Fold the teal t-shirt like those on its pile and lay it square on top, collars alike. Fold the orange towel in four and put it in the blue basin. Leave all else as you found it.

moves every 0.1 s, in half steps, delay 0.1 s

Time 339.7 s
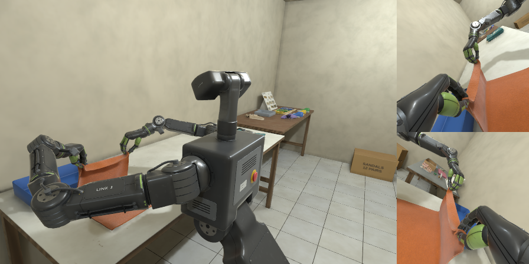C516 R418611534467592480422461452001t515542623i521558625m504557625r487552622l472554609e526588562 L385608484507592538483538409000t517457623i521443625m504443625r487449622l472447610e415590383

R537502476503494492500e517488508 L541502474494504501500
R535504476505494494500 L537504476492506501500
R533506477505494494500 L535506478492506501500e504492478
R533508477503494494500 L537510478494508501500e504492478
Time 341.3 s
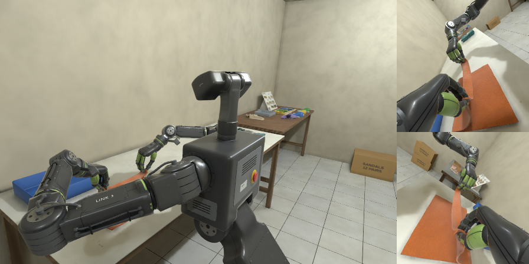C516 R443627517483597484429477434001t515541623i521558625m504556625r487552622l472554609e538590565 L412625466508597521464523409000t517457623i521443625m504444625r487449622l472447610e421591365

R522532484504496496500 L524532486496504502500
R520530486502496496500 L521530488498504502500
R517524490502496498500 L517528490498504502500
R513520493502496498500 L513520491498504502500
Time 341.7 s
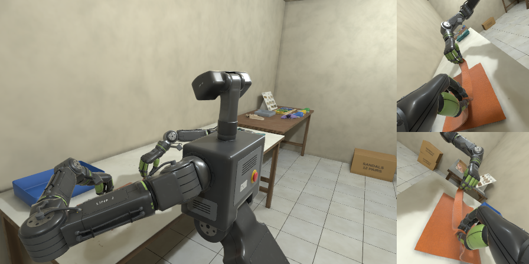C516 R448634514486598486431480431001t516541623i521558625m504556625r487552622l472554609e540591565 L416633463508598519461520410000t517457623i521443625m504444625r487449622l472447610e423594362

R509514495 L509514495
R506506497 L504506496
R504500498 L502500498498500500500
hold
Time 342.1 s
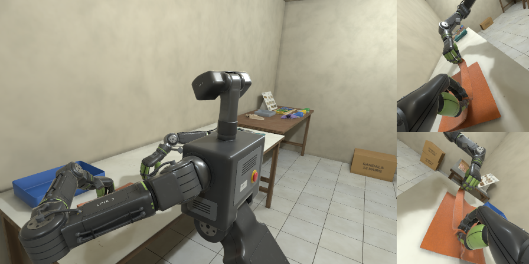C516 R449636513487598486431481430001t516541623i521558625m504556625r487552622l472554609e540592565 L417635462508598518460519411000t517457623i521443625m504444625r487449622l472447610e423594362

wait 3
R504500498 L504500498
R507504495502498498500 L508504497500502502500
R511508493502496498500 L511508493498504502500
R511508491502496498500 L511512491496504502500
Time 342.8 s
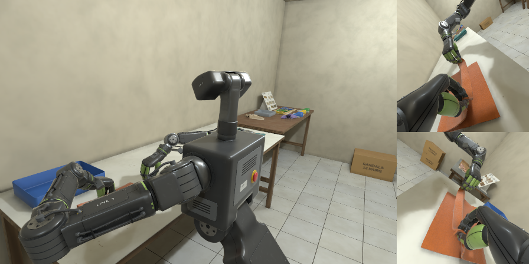C516 R449637513487598487432482429001t516541623i521558625m504556625r487552622l472554609e540592565 L418635462508598517459519411000t517457623i521443625m504444625r487449622l472447610e423594362

R513512491504496496500 L513516491496504502500
R515514490504494496500 L515518490496504504500
R517516488504494496500 L515518490494506503500e500498498
R517518488504494496500 L515518492494506503500e498494500
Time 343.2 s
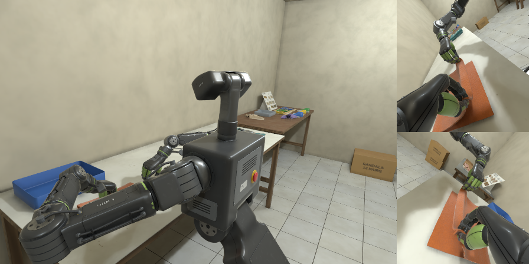C516 R452640511490599489434485427001t516541623i521558625m504556625r487552622l472554609e540593565 L420639460507599514456515412000t517457623i521443625m504444625r487449622l472447610e423595361

R517518490504494496500 L515518492496506502500
R517518490502494496500 L515520490496506502500
R517518488502494496500 L515520490496506502500
R515518490504494498500 L515520492498506502500
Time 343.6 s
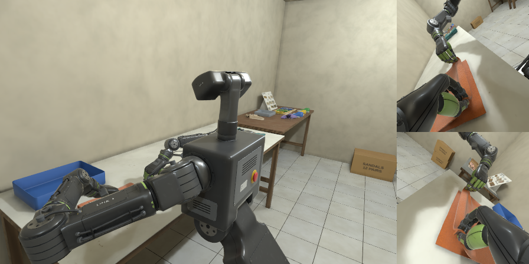C516 R455644509493599491437489423001t516541623i521558625m504556625r487552622l472554609e540594565 L423644458506599510451511413000t517457623i521443625m504444625r487449622l472447610e423594361

R511520493504496498500 L511522493498504502500
R508520497502496498500 L507522495498504502500
R506520501 L502520496498504502500
R504518502500498500500 L500518496
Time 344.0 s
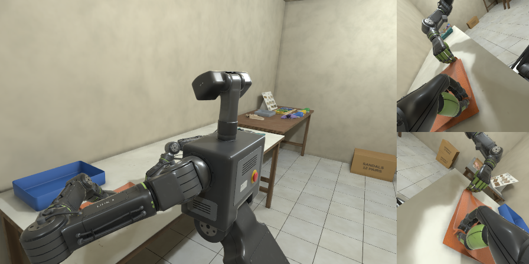C516 R458649507495600493440492421001t516541623i521558625m504556625r487552622l472554609e540595564 L425649456505600508448509415000t517457623i521443625m504444625r487449622l472447610e424596361

R504514502e498500500 L498514498500502500500
R502510502500498500500 L498508498
L500502498
R502500500
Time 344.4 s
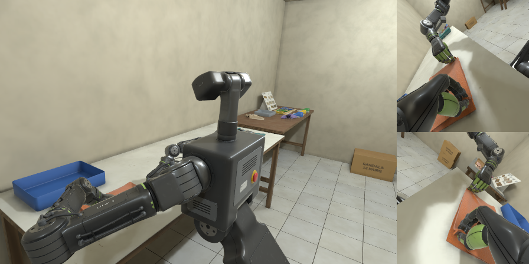C516 R458653508495600493441491420001t516541623i521558625m504556625r487552622l472554609e540596564 L425652456505600507447509416000t517457623i521443625m504443625r487449622l472447610e424597361

hold
hold
R504498502i500493498m500497499 L500498498
Rt500506498i500495499m500498499r500502500l500502500 L498498496498500502500t499495498i500505498m500502499r500498500l500498500
R506498503502500498500t500499500i500499500m500501500r500505500l500506500 L499498494t499503500i500501499m500499499r500494500l500495500
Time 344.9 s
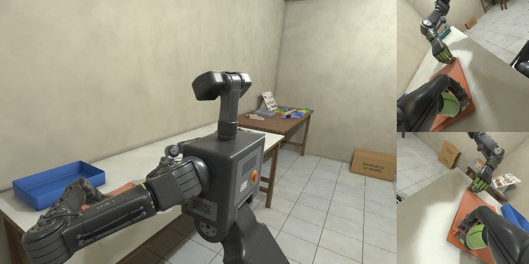C516 R458653508495600493441491420001t516541623i521558625m504557625r487552622l472554609e540596564 L425652455505600507447509416000t517457623i521443625m504443625r487449622l472447610e424597361

R506498505t499491501i500504500m500505500r500507499l500509500 L499498494t498511501i500495500m500496500r500489500l500491500
R506498505t499490501i500505500m500506500r500508499l500508500 L499498494498500502500t498512501i500494500m500496499r500492500l500494499
R506498505502500500500t499490501i500506500m500506500r500508500l500507500 L498498496t499512501i500493501m500495500r500492500l500492500
R506498503502500498500i500505500m500505500r500507500l500506500 L500498498i500495500m500496500r500495500l500493500
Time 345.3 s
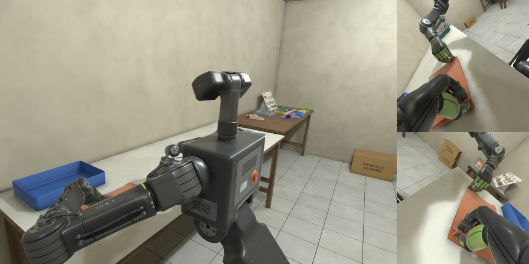C516 R459653509496600494441493420011t515534624i521561625m504561625r487559621l472562609e540596564 L424653454504600506447507416011t515466624i521440625m504439625r487439622l472439609e424597361

R504498502502500498500t500495500i500505500m500504500r500506500l500506500 L498498496498500502500t500506500i500495500m500494500r500493500l500491500
R504498502t500496500i500504500m500504500r500505500l501505500 L498498496t500503500m500496500
R504498502502500500500t500495500i500504500m500504500r500505500l501505500 L500498496t500504500i500495500m500495500r500495500l500494500
R506498505502500498500t500496500i500504500m500504500r500504500l500504500 L500498496498500502500
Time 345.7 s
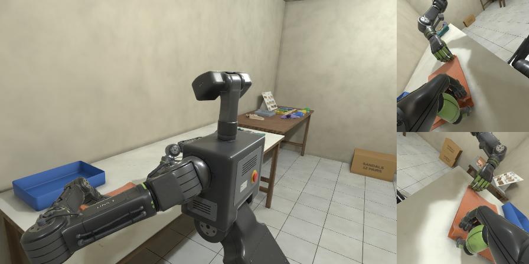C516 R460653510497600495441494420025t515527624i521567625m504567625r487567621l472569609e541596564 L423653454503600505446505416026t515474624i521433625m504433625r487432622l472430609e424597360

R506498505t500495500i500505500m500505500r500505500l500505500 L498498496t500505500i500495500m500495500r500495500l500495500
R506498505t500496500r500504500l500504500 L498498496i500496500
R504498502502500500500
R504498500 L500498498
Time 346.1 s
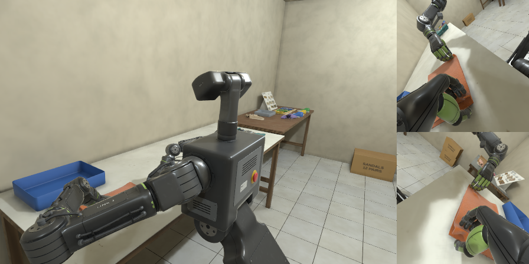C516 R460653511498600496441496419035t515522624i521572625m504572625r487573621l473575609e541595565 L423653453502600504446504416035t515478624i521428625m504428625r487427622l472425609e424596360

hold
L502498498
hold
Rt500499500i500501500m500501500r500501500l500501500 Lt500501500m500499500r500499500l500499500
R504498502 L500496498
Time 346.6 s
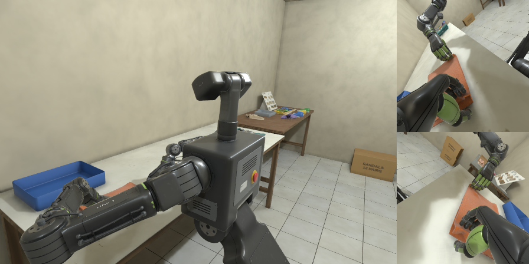C516 R461653511498600497441496419037t515521624i521573625m504573625r487574621l473576609e541595565 L423653452502600504446504416037t515479624i521427625m504427625r487426622l472424609e424596360

R506498505t500497500i500502500m500502500r500502500l500502500 L499496494t500503500i500498500m500498500r500498500l500498500
R507496509 L495496491
R509496511t501497500i500503500m500503500r500503500l500503500 L495496489t501503500i500497500m500497500r500497500l500497500
R509494511 L495494489r500498500
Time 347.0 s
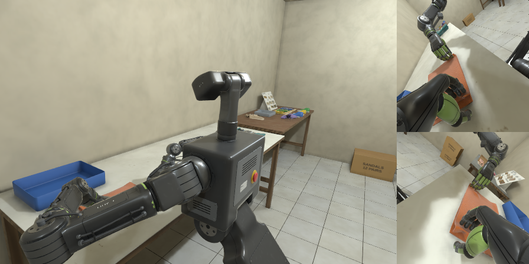C516 R461652512498600497441496419041t514519624i521575625m504575626r487575621l473577609e542595565 L422652451502600504446504416041t514481624i521425625m504425625r487424622l472423609e425596359

R509492509t500497500i500503500m500502500r500503500l500503500 L495492489t500503500i500497500m500498500r500498500l500497500
R507488507t500498500 L495488491i500498500
R507484507t500498500i500502500m500501500r500502500l500502500 L497484494i500498500m500498500r500498500
R506482505 L499482494498500502500
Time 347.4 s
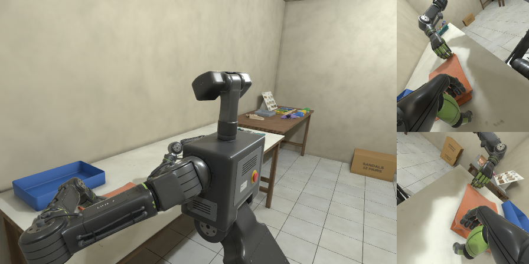C516 R463651514498600497441496419047t515516624i521578625m504578626r487579621l473581609e545594565 L420651449502600504446504416047t515484624i521422625m504422625r487422622l472419609e425595357

R504482502t500499500m500501500 L500484496t500501500i500499500l500499500
R502486502t500499500 L500486498500500500500r500499500
R502490500 L500488498
R502494500
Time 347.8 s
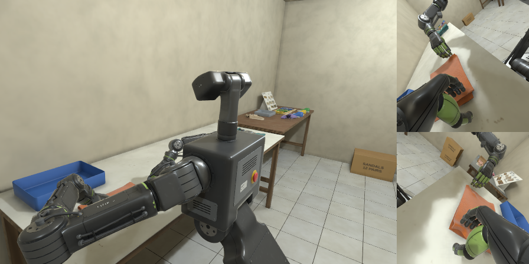C516 R463648515498600497441496419049t515515624i521579625m504579626r487579621l473581609e546593566 L420648448502600503446503416049t515485624i521421625m504421625r487421622l472418609e425594357

hold
hold
L504498504
R502498498 L507498511
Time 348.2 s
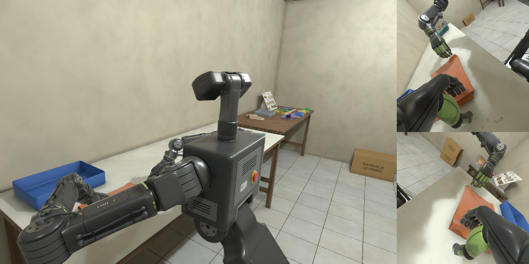C516 R463647515498600497441496419049t515515624i521579625m504579626r487579621l473581609e546592566 L420647448502600503446504416049t515485624i521421625m504421625r487420622l472418609e425594357

R502500498500500498500 L508500515
R502500498502500498500 L510500519498500502500
R502502498 L510500523
R504502498 L512502523498500502500
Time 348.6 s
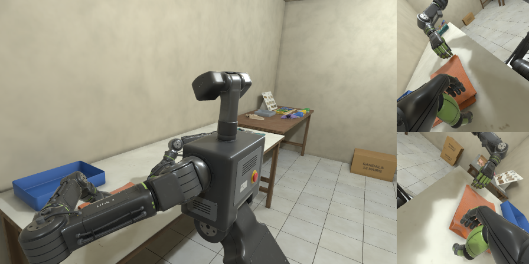C516 R463648515499600498441498419049t515515624i521579625m504579626r487579621l473581609e545592566 L421648452501600502446502416049t515485624i521421625m504421625r487420622l472418609e424595359

R504504498502500498500 L510506521
R502506498 L508506519498500502500
R500506498502500498500 L508506517
R502508498 L507508513
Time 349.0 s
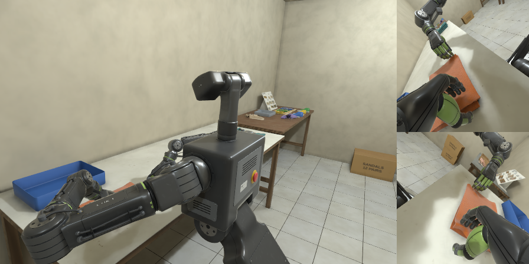C516 R464649515500600499441499419049t515515624i521579625m504579626r487579621l473581609e545593566 L423649457500600500446501416049t515485624i521421625m504421625r487420622l472418609e422596364

R502512500 L505514511e495498511
R502518500 L503518508e497502510
R502520500 L502518504500500502500
R502518500 L502518500
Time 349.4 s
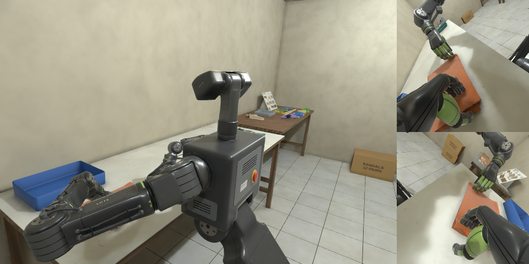C516 R464652515500600500441500419050t515515624i521579625m504579626r487579621l473581609e544594565 L423653459500600500446500416049t515485624i521421625m504421625r487420622l472418609e421597366

R504512500 L497512492
R506506503 L490504483
R506504505 L486500476
R507504507 L485500474
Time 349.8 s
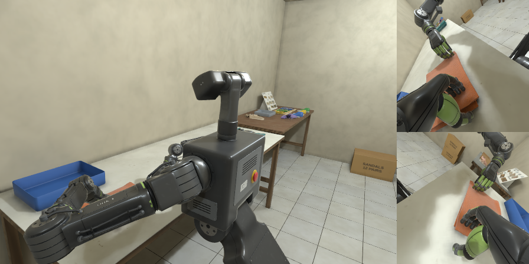C516 R464655515499600499441499419051t515515624i521580625m504580626r487580621l473581609e545595565 L422655456500600501446500416051t515485624i521419625m504420625r487420622l472418609e422598365

R509502509 L485500474
R509502509i499498500m500498499 L485500476m501502500
R507502509m500497499 L488500481i500503500
R507502509t500499500r500501500l500501500 L492500485t500501500
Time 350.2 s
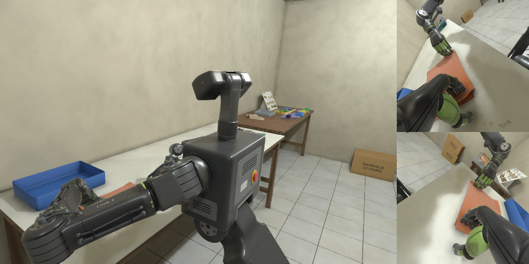C516 R465655516499600499441499419052t515515624i521582625m504582625r487580621l473581609e546595565 L419655452500600501446500416051t515485624i521419625m504419625r487420622l472418609e423597362

R505496509i500497500 L493494489498498500500
R503490508 L495488491498496500500r500499500l500499500
R501482506i500497500m500497500 L496482496500496500500i499502500
R502478502i500498500 L500476500500496500500i499500500
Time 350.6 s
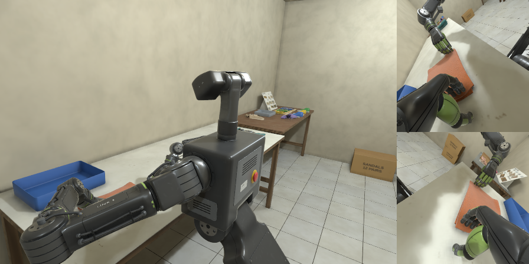C516 R465653518500600499441499419051t515514624i521580625m504579625r487580621l472582609e547594565 L417654450500600500448500415050t515486624i521421625m505421625r487420622l472418609e424596360

R500480500i501500500m500501500 L500478500i500499500m499499500
R500484500i500501500 L500484500
Li501499500
R502496500 Li500499500
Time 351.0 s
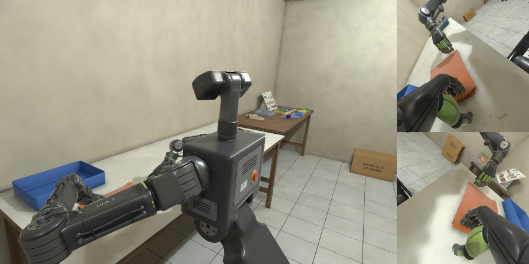C516 R465650518500600500441500419051t515514624i521579625m504580625r487580621l472582609e547593566 L417650450500600500449500414051t515486624i521421625m504420625r487419622l472417609e424595360

hold
hold
R498494502t500499500i500501500m500501500r500501500l500501500 L502492502500496500500t500501500i500499500m500499500r500499500
R494488503500502500500t500498500i500502500m500502500r500502500l500502500 L504488504500490500500t500502500i500498500m500498500l500498500
R487482505500504500500 L503484508500486500500r500499500
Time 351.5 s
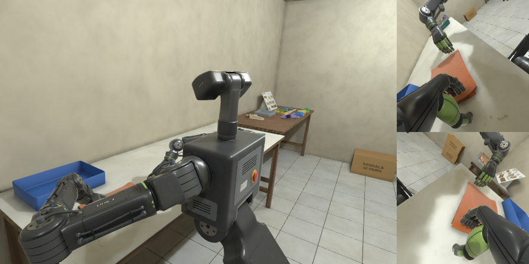C516 R465649518500600500441500419052t515513624i521580625m504580625r487581621l472583609e547593566 L417649450500600500451500413052t515486624i521420625m504420625r487419622l472417609e424594360

R483478506500504500500t500498500i500502500m500502500r500502500l500502500e488484503 L505480511500482498500t500502500i500498500m500498500r500498500l501498500
R481476510500506500500e488482503 L505474513500478498500
R479472512500506500500t500498500i500502500m500502500r500502500l500502500e486488500 L504472515500474498500t500502500i500498500m500498500r500497500l500498500
R477470512500506500500i500502500 L504470517500472498500
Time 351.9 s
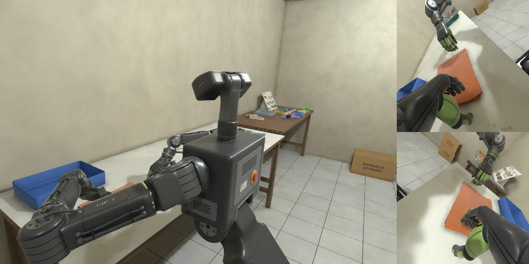C516 R461645520500600500438500422056t515512624i521582625m504582625r487583621l472585609e544590566 L417645453501600500465500406056t515488624i521418625m504418625r487417622l473415609e424593359

R477470510500506500500t500497500i500503500m500502500r500502500l500502500 L504470517498474496500t500503500i500498500m500498500r500498500l500498500
R477470510500506500500i500502500 L504470517500474496500
R477470512500506502500t500497500i500502500m500502500r500502500l500502500 L504470517500474498500t500503500i500498500m500497500r500498500l500499500
R477470512500506502500 L506470515500474498500i500498500l500499500
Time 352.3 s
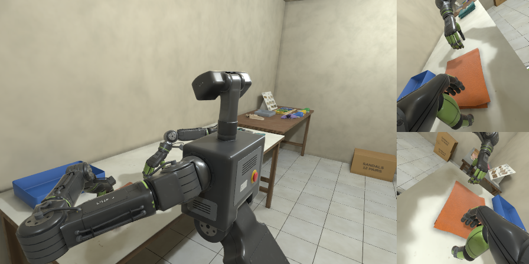C516 R455639523500600500434500425061t515509624i521585625m504584625r487585621l472588609e540588566 L418639456504600500484501401060t515491624i521416625m504416625r487415622l472413609e424591359

R477470512502506500500i500502500m500502500r500502500 L506472515500474498500i500498500r500498500l500499500
R479474510502504500500 L504474515498476498500l500499500e493488505
R483478508500504500500t500499500m500502501r500502500l500501500 L503476512498480498500t500501500i500499500m500499500r500498500l500499500e493490507
R487482507500504500500i500501500 L503482508500484498500i500499500e495492508
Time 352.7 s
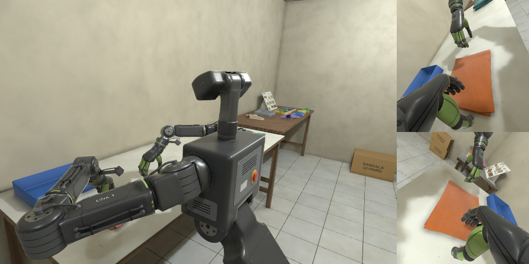C516 R450633525500600500431500427064t515507624i521587625m504586625r487587621l472589609e537586565 L418633460506600500503500400064t515492624i521414625m504414625r487413622l472411609e423589360

R492486503m500501500 L503486506500488498500
R498492502
hold
hold
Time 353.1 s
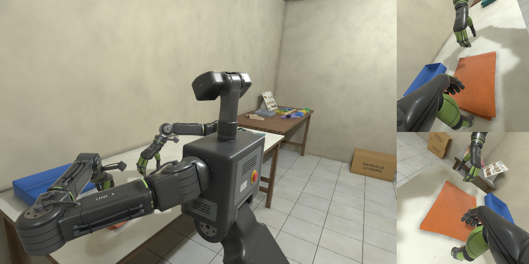C516 R448631526500600500430500428066t515507624i521587625m504588625r487588621l472589609e535585565 L419631461507600500510500400065t514493624i521413625m504413625r487412622l472411609e422588361

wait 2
B500498503
B499494513
B497488527
B496481541
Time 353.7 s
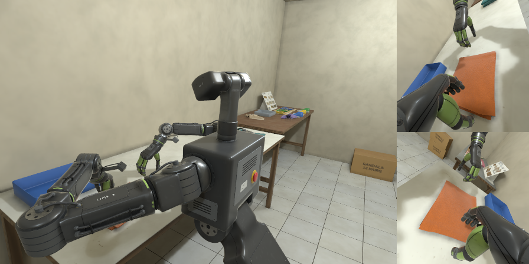C516 R447631525500600500431501427066t515507624i521587625m504588625r487588621l472589609e534585566 L419631460507600501511500401065t514493624i521413625m504413625r487412622l472411609e424588360

B495475553
B495470562
B495467568
B495466572
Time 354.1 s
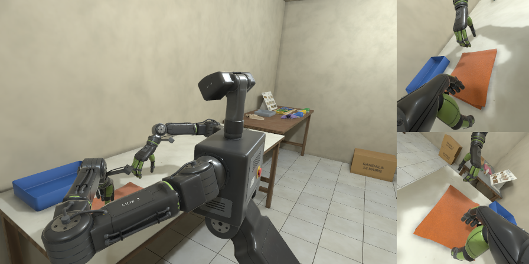C516 R442631519500600500443500418066t515507624i521587625m504588625r487588621l472589609e522585573 L424631450507600502526500404065t514493624i521413625m504413625r487412622l472411609e444588352

B495465573
B495466571
B495469566
B495473559
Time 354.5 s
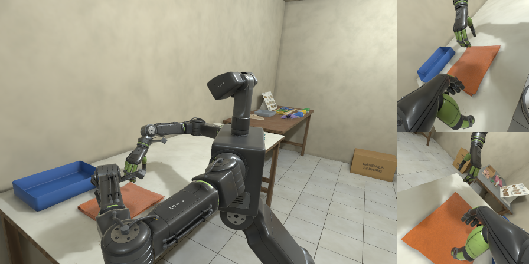C516 R435631509500600500465500406066t515507624i521587625m504588625r487588621l472589609e497585579 L435631437506600503549500413065t514493624i521413625m504413625r487412622l472411609e481588347

B496477549
B497482537
B498489523
B499496510
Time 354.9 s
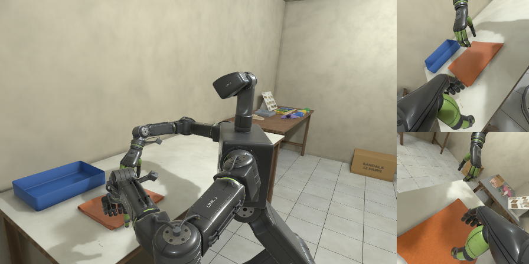C516 R433631503500600500477500403066t515507624i521587625m504588625r487588621l472589609e487585580 L442631432506600504560500420065t514493624i521413625m504413625r487412622l472411609e496588347

hold
hold
hold
hold
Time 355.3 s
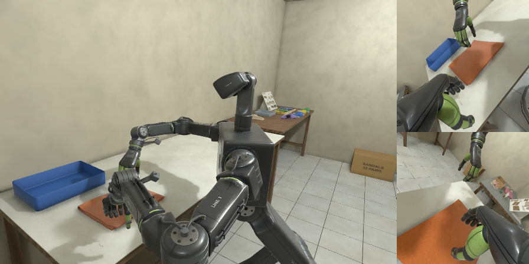C516 R432631501500600500479500402066t515507624i521587625m504588625r487588621l472589609e486585580 L442631430506600504561500421065t514493624i521413625m504413625r487412622l472411609e498588347

hold
R498498504 L501498506500496500500
R492498503500502500500 L501498512500490500500
R485498504500504500500 L502498520502484500500
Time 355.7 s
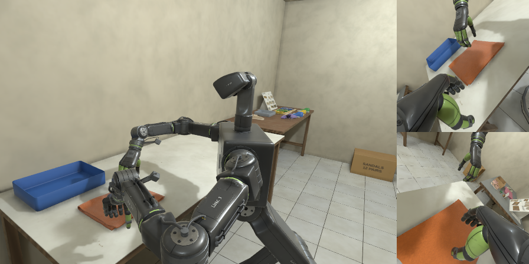C516 R432631501500600500479500402066t515507624i521587625m504588625r487588621l472589609e486585580 L442631431506600504562500422065t514493624i521413625m504413625r487412622l472411609e498588348

R481498508500504500500t500499500 L501498526502478500500t501501500l500499500
R477498512500504500500 L500500532502474498500
R473500511500506500500 L500500534502470498500
R473500509500506502500 L502500536502470498500
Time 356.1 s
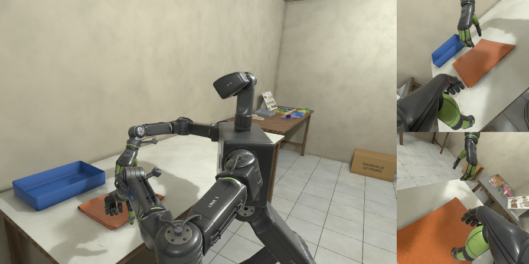C516 R428631503500600500476501403066t515506624i521587625m504588625r487588621l472589609e485585579 L442631436506600506574500432066t515494624i521413625m504413625r487412622l472410609e494589350

R473500509500506502500 L502500536502468498500i500499500m500499500
R475498511500506500500 L502500536502468500500
R477498510500506500500 L500500534504468500500
R477500508500506502500 L500498534504470498500
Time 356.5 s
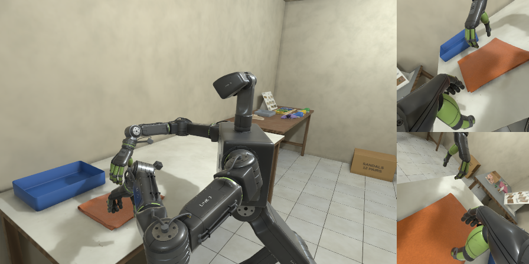C516 R421632505500600500472500404066t515506624i521587625m504588625r487588621l472589609e483586577 L442632444505599509587500452067t515494624i521412625m504412625r487412622l472411609e488592356

R477500508500506502500i500501500m500501500r500501500l500502499 L502500534502470498500t500501500
R479500508500506500500 L502500534502468500500
R481500508500506500500 L502502534502468500500
R481502506500506500500 L502502534504470498500e465506548
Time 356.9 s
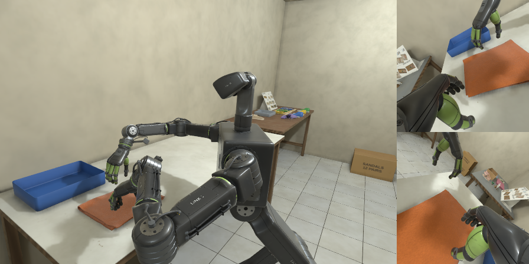C516 R416632507500600500467500406067t515506624i521588625m504588625r487588621l473588610e481586575 L442632452503599512596500473067t515494624i521412625m504412625r487412622l472411609e480595364

R481502506500506500500t500499500 L502502532504470500500i500499500r500499500e469510545
R483502506500504502500 L501502530504470502500e470512551
R485504506500504502500 L502506532504468500500
R483506506500506500500 L502506532504468500500
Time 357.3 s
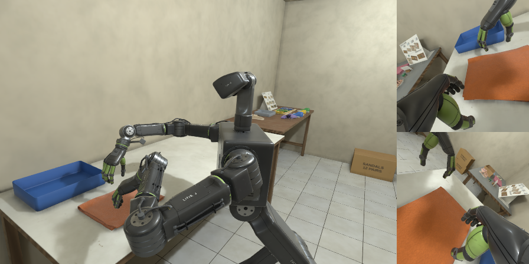C516 R412633508500600500464500407068t515506624i521588625m504588625r487589621l473587610e480586574 L442633459500599515600501496068t515495624i521412625m504412625r487411622l472411609e473598375

R483506504i500501500 L502508532504470502500t500501500m500499500l500498499
R485508504500504500500 L503510530504470502500
R485508504500506502500 L503510530504470502500
R487510505500506502500e495500493 L503510530504470502500
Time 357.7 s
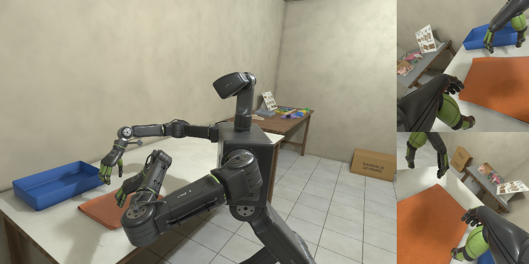C516 R408635510500600500460500408068t515505624i521589625m504588625r487589621l473587610e479587572 L442635466495598518598502520069t515495624i521411625m504411625r487411622l473412609e468602387

R488512503500504500500t500499500m500501500r501501500e493498491 L503512530504470502500r500499500e486504557
R488512501500504500500 L503514528504470502500e484492555
R490514501502504500500 L503516528504470502500e484488553
R492516501502506500500 L503516526504468500500e488492553
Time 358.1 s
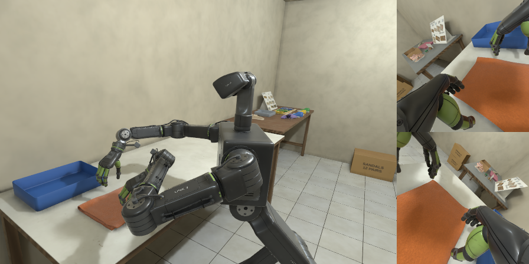C516 R404638511500600499457499410069t515505624i521589625m504589625r488589621l473587610e478588570 L442638473489598519591502542069t515495624i521411625m504411625r487410622l473412610e465603400

R492518499 L503516526504468500500e490490553
R492524499498504502500 L503524526502470502500e492488555
R494530497498504502500 L501530524500470504500e492484555
R496532498500504502500 L502532520498472502500e494486552
